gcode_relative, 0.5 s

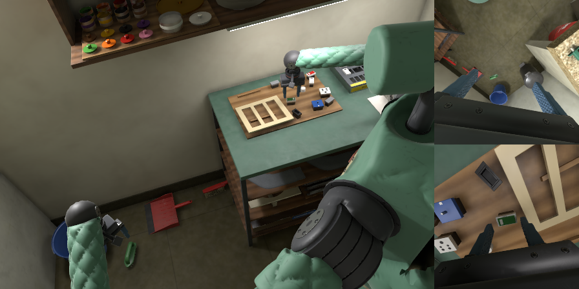R 678 -587 896, 1 0 -100, 74 68 0, 55. L 649 500 1094, 0 0 -100, 0 100 0, 110. Base. Camera 17 539 2076, 49 -43 -76, -76 -64 -12

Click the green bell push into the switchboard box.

T1 G91 G1 X1.1 Y-0.5 Z-26.7 A0.1 B0.2 C-0.2 S54.7
T2 G91 G1 X0.1 Y-0.3 Z0.1
